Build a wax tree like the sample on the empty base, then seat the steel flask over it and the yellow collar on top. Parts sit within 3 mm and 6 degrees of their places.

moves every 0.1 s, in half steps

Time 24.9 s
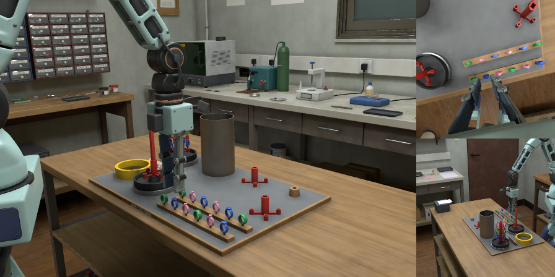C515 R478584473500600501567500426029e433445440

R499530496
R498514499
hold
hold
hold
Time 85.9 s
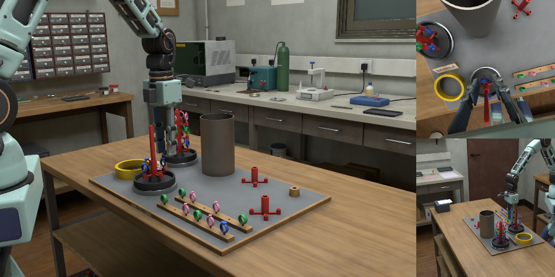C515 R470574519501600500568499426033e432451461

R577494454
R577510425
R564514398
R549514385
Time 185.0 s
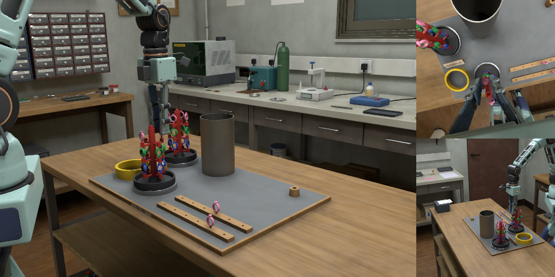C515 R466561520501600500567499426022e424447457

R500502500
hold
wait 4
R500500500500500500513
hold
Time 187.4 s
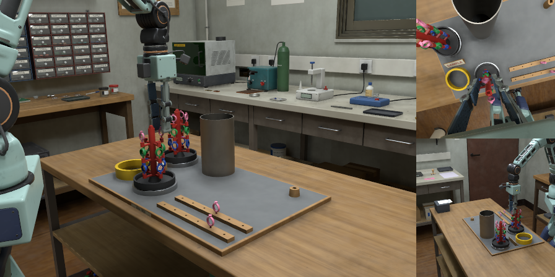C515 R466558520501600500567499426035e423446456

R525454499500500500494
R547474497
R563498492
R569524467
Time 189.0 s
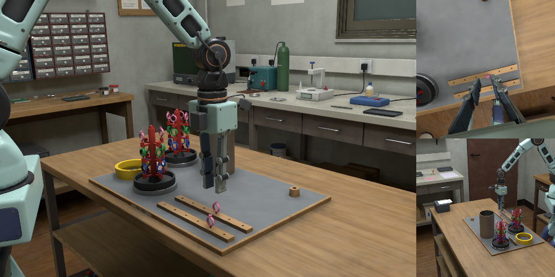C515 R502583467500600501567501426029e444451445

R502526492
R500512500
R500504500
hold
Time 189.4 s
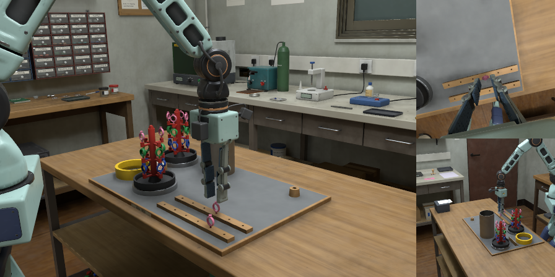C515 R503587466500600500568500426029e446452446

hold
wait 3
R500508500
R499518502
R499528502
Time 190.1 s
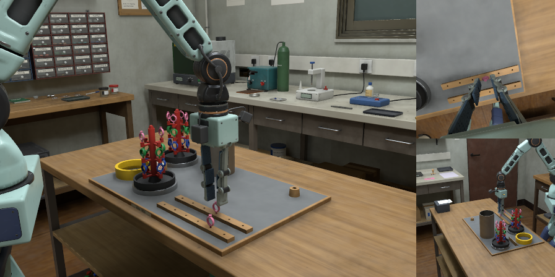C515 R503589466501600500567500426029e447453446

R500528500
R501522498
R500514500
R500506500
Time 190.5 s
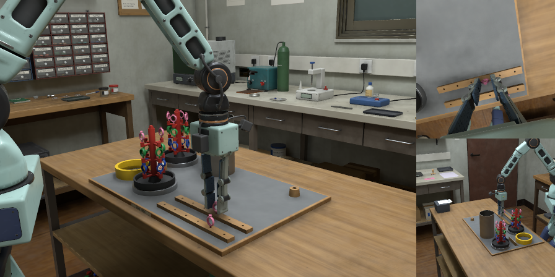C515 R503594466500600500567500426029e450456447

hold
R500498500500500500493
hold
R500500500
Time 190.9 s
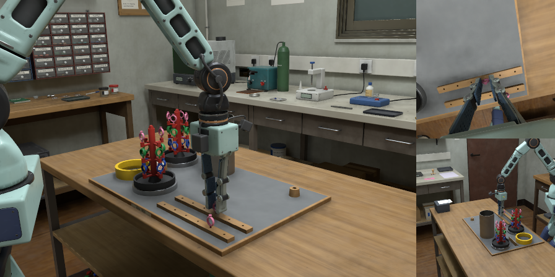C515 R503594466500600500567500426022e450456447

hold
hold
hold
R500488500
R498470501
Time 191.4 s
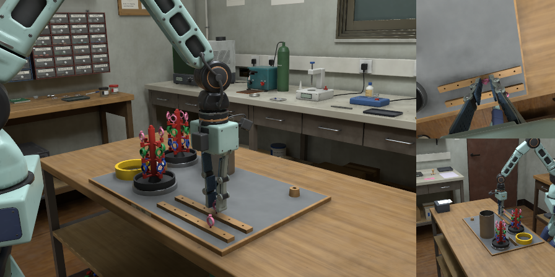C515 R503592466500600500567500426022e449455447

R488446511500502500500
R475428522500506500500
R455424537500522500500
R440428547500540500500
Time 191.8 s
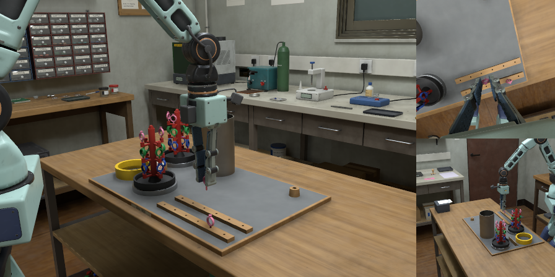C515 R495577472501600501558500419022e438448445

R432438552499552502500
R432448552499558502500
R431454554499560502500
R431456556499560502500
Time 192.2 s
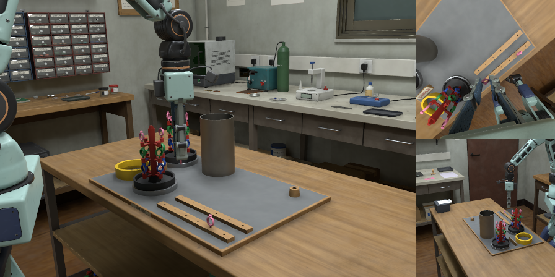C515 R480565484501600500520500402022e424442444

R431458556499560502500
R431460556499560502500
R431460556499560502500
R433460557500560500500
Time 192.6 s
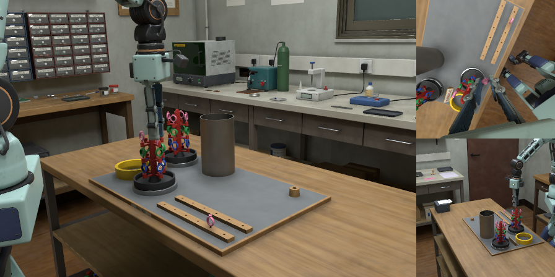C515 R465556496500600500475500403022e415440442

R435458562500560500500
R442458568502558501500
R461464574501556502500
R481472576501550502500
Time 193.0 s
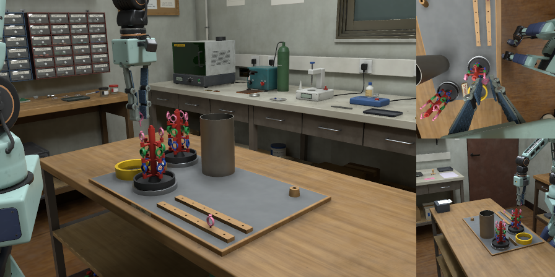C515 R454548510500600500438500422022e411440443

R498496568499538502500
R507522554500524500500
R509542532502512501500
R505548516
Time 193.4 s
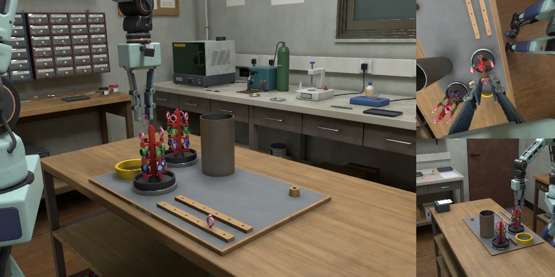C515 R455553520499600500426499433022e414443453

R501538502
R500524500
hold
hold
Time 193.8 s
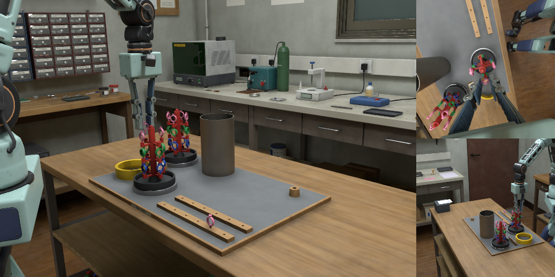C515 R455558521499600500426500433022e415444456

hold
R500500500
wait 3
R500504500
R500510500
R500514500
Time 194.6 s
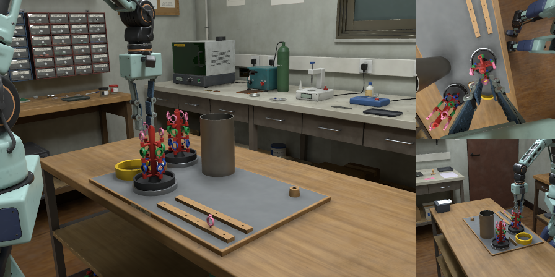C515 R455559521499600500426500433022e416444456

R500512500
R500510500
R500508500
R500506500
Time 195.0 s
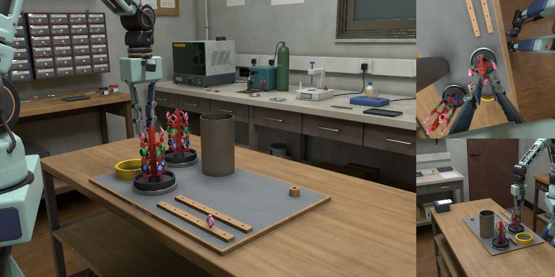C515 R455561521499600500426500433022e416445457

R500504500
hold
hold
hold
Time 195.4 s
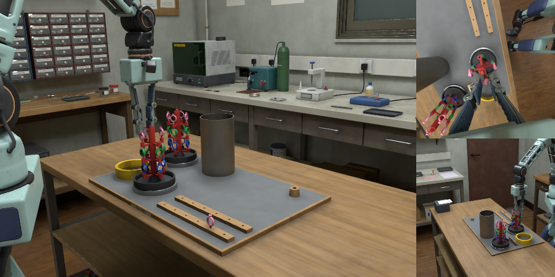C515 R455561521499600500426500433022e416445457

hold
hold
R500500500500500500513
hold
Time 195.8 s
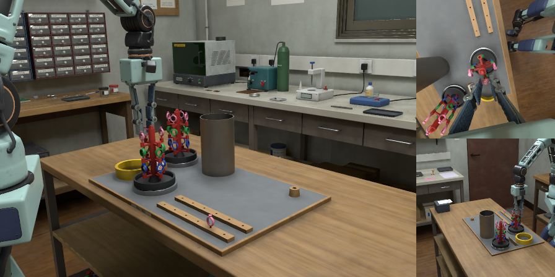C515 R455561521499600500426500433024e416445457

hold
hold
hold
hold
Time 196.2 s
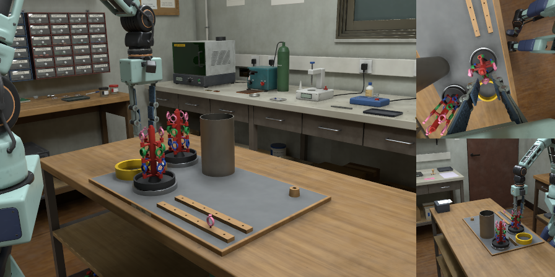C515 R455561521499600500426500433035e416445457

hold
hold
hold
hold
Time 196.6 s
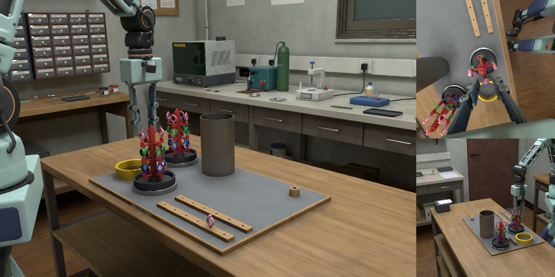C515 R455561521499600500426500433035e416445457

hold
hold
hold
hold
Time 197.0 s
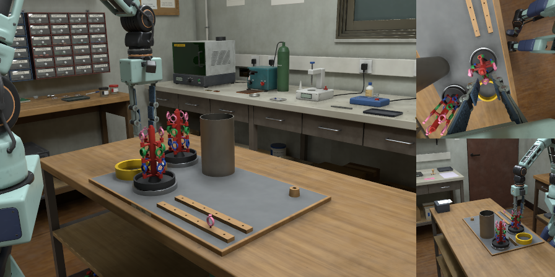C515 R455561521499600500426500433035e416445457

R500482500
R501464498
R508448488
R516444474500498500500
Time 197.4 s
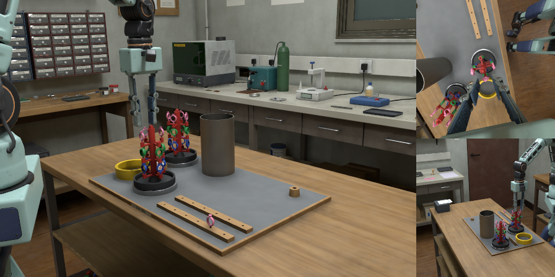C515 R456553519499600501426500432035e415443454

R532460449500492500500
R542484429500482500494
R550510417500462500500
R553524414500446500500
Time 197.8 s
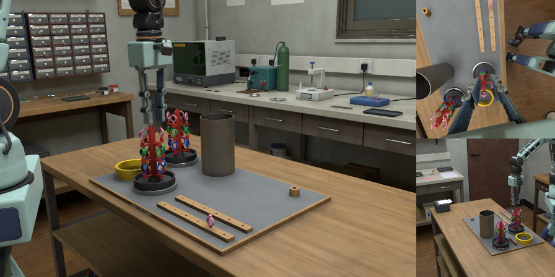C515 R466551504500600501442501419029e415441445

R551536413498438499500
R551540415498436499500
R550544419498436499500
R549546421498436499500
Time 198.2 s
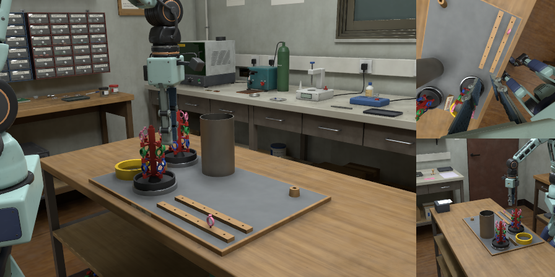C515 R477560486499600500485500401029e419441442

R547548420500436500500
R548548418500434500500
R548548418501436498500
R547548420501436498500
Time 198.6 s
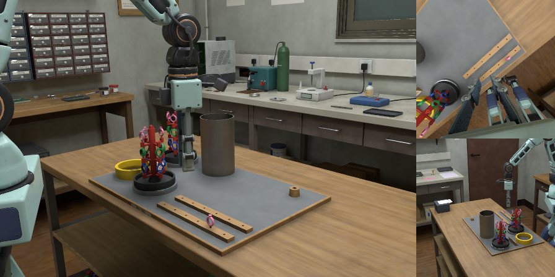C515 R488571468500600501532501405029e427442441

R547548420499436498500e547516497
R549548421499440498500
R542550429501454498500
R534548443500472500500
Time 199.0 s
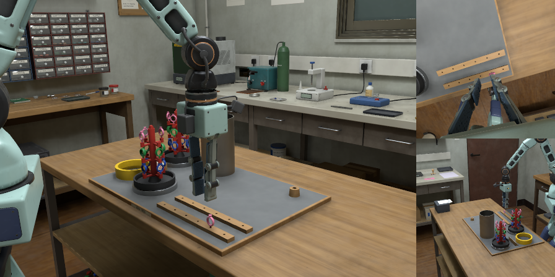C515 R498582452500600501565501424029e438446439

R521540467498488499500
R508530488
R501514496
hold
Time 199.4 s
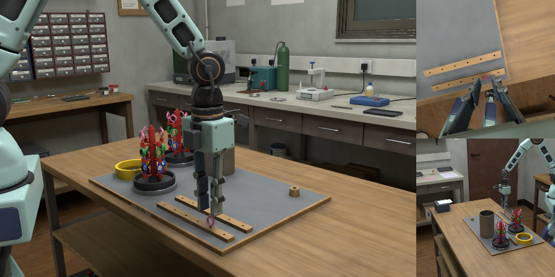C515 R500587449500600500568500426029e444449439

hold
hold
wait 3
R499510502
R499520502
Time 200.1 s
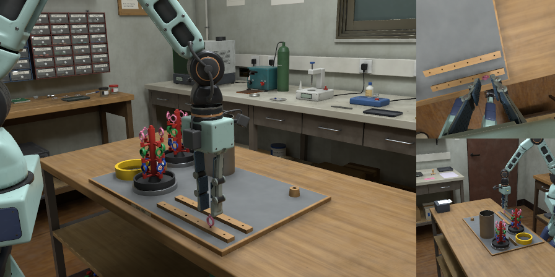C515 R500587449501600500568500426029e444450439

R500528500
R501528498
R500522500
R500514500
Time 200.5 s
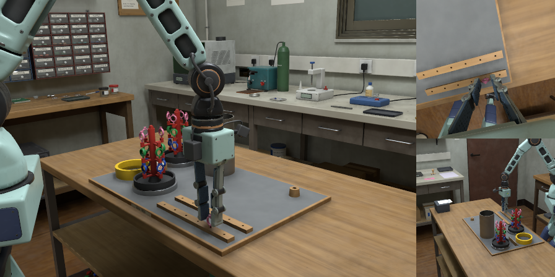C515 R500593449500600500567500426029e448452440

R500506500
R500502500
hold
R500500500500500500492
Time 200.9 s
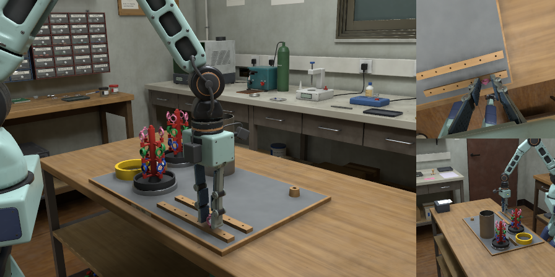C515 R500594449500600500567500426029e449453440

hold
hold
hold
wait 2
R499484502
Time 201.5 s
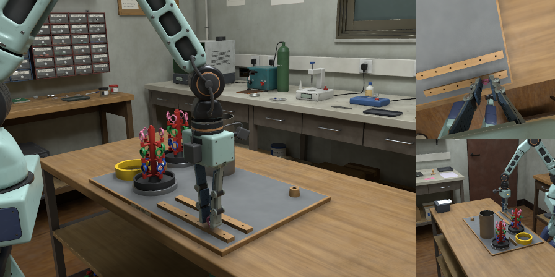C515 R500594449500600500567500426022e449453440

R496468505500498500500
R486454527500488500500
R472448550500476500500
R465448567500460500500
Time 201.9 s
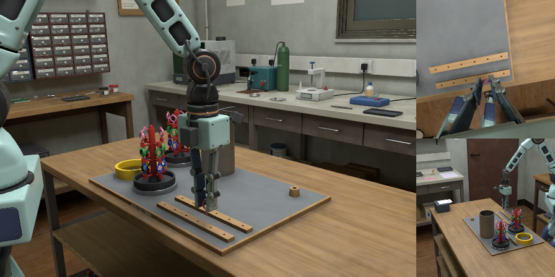C515 R496585455501600500574500433022e441448440

R460454571500444500500
R460460571500438500500
R460460571500436500500
R461460574499436502500
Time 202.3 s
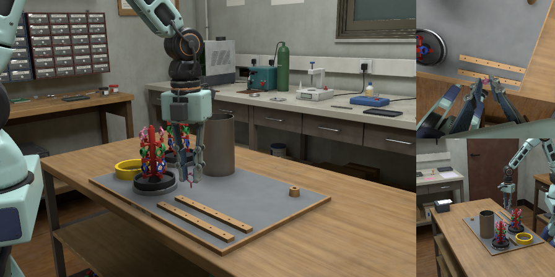C515 R488575470501600500596499471022e431444440

R461460572499438502500
R461462572500436500500
R460460571502436501500
R460460571502438501500
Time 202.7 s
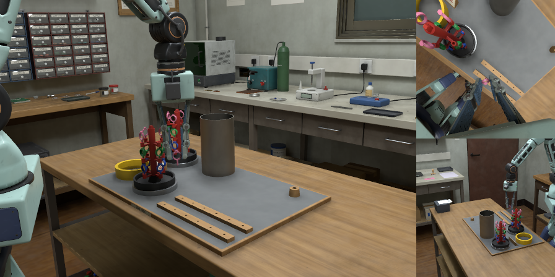C515 R479566486501600500598499518022e426442440

R463460572500438500500
R461460574500438500500
R462464570499444502500
R464474562501462502500
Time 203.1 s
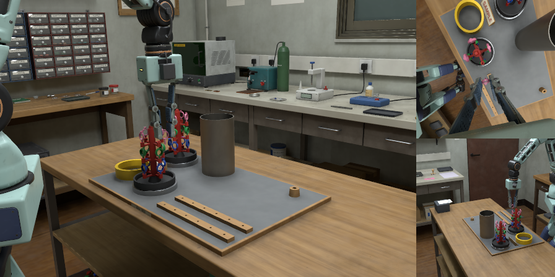C515 R470558501501600500580499560022e423442442

R472486552502480501500
R481500534
R492512514500498500500
hold
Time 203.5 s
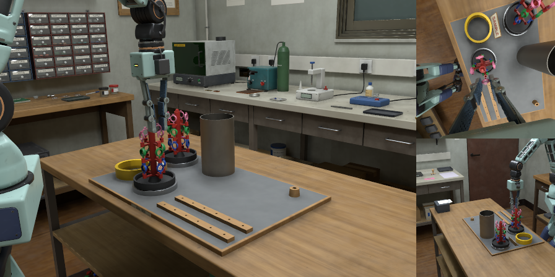C515 R466557509501600501574499567022e424443445

hold
R500500500
hold
hold
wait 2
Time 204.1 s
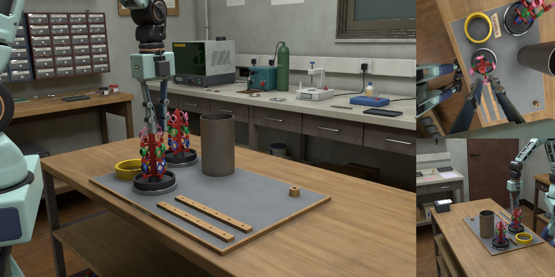C515 R466558509501600501574499567022e424443445

R500506500
R502510501
R502512501500498500500
R500512500
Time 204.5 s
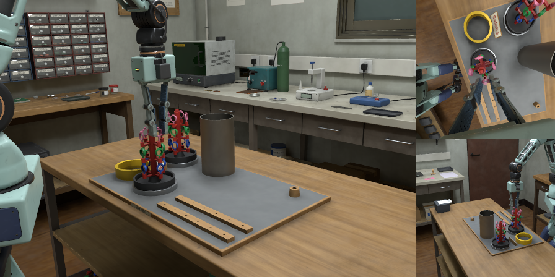C515 R466560509501600501574499568022e425443445

R498510499
R500508500
R500506500
R500504500
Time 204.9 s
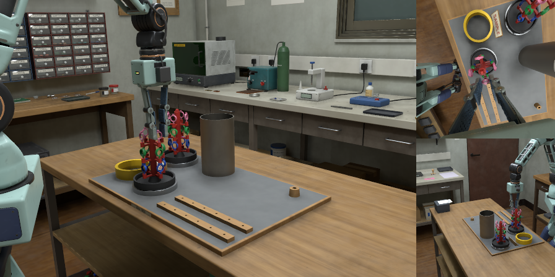C515 R466561509501600501574499568022e426443446

hold
hold
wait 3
R500500500500500500513
hold
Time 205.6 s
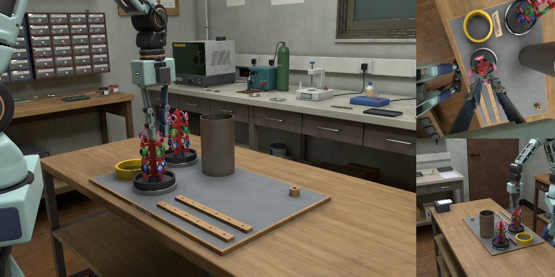C515 R466561509501600501574499568028e426443446

hold
hold
hold
hold
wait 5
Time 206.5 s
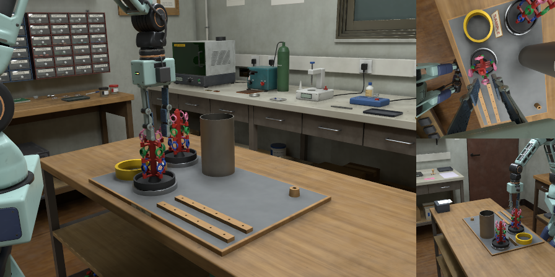C515 R466561509501600501574499568035e426443446

R503500497503500503500
R506500495505502506500
hold
R502500501501500502500
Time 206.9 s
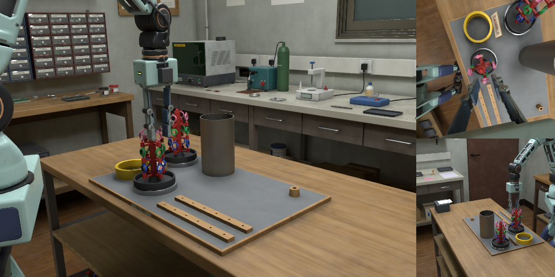C515 R467561508499600503574499567035e427443445

hold
hold
hold
R498502499
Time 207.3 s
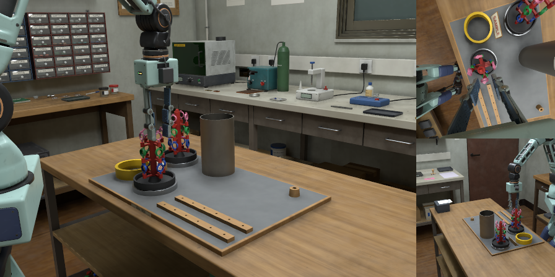C515 R467561509498600503574499567035e427444445

R498502499500500500486
R500500500
hold
hold
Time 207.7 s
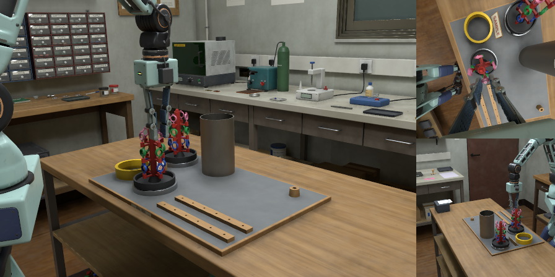C515 R466561509498600503574499567022e427444445

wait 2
R500496500
R498490499
R498488499
R500488500
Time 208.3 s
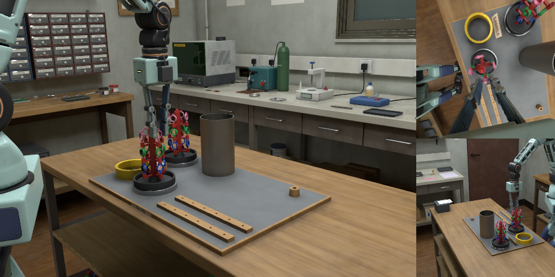C515 R466560508498600503574499567022e426443445

hold
hold
R500498500496498499500
R499496502492498498500
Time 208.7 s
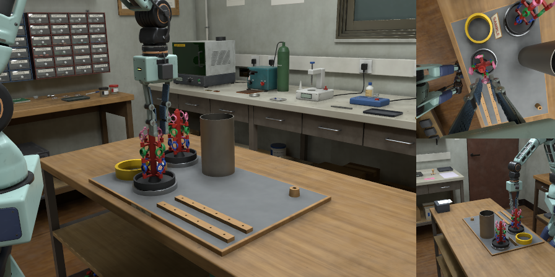C515 R466559508498600502574500568022e426443445

R499496502494498498500
hold
hold
hold
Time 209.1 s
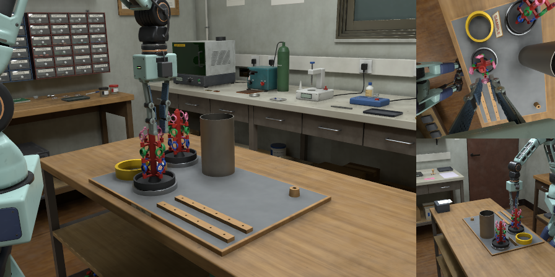C515 R466558509499600500573501568022e426443445

hold
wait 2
R500504500501500498500
R498508499502500499500
R498510499502500499500
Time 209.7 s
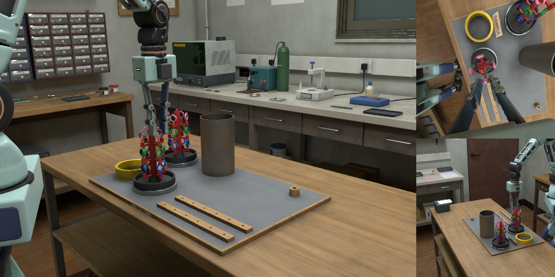C515 R466559509500600501573500568022e426443445

R500510500
R500510500
R500508500
hold
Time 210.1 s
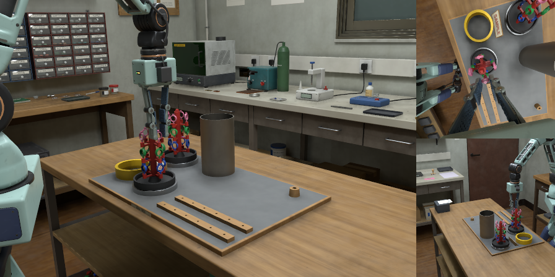C515 R466561509500600501573499568022e426443446

R500502500
hold
hold
hold
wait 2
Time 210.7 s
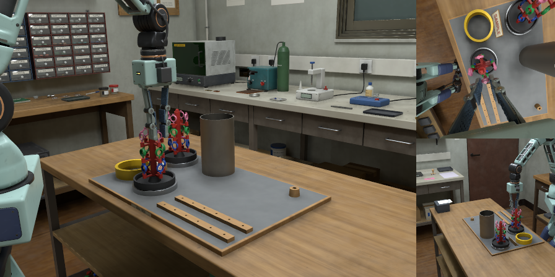C515 R466561509500600501573499568022e426444446

R500500500500500500513
hold
hold
hold
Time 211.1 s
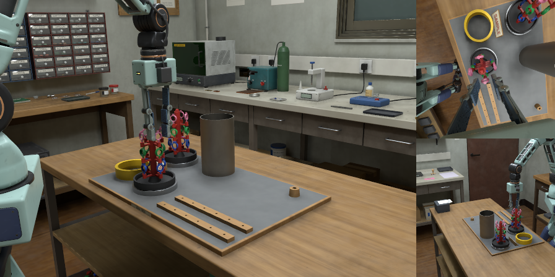C515 R466561509500600501573499568035e426444446

hold
hold
hold
hold
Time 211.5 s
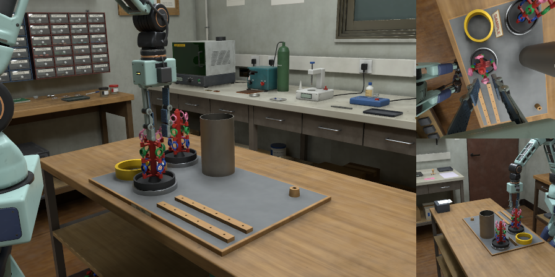C515 R466561509500600501573499568035e426444446

hold
hold
hold
hold
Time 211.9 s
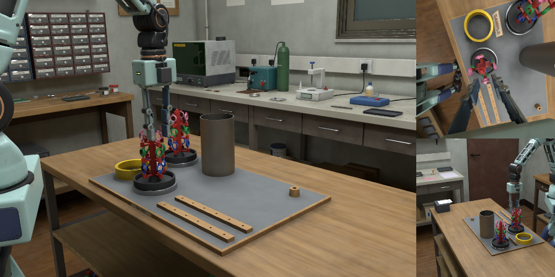C515 R466561509500600501573499568035e426444446

hold
hold
hold
R500498500
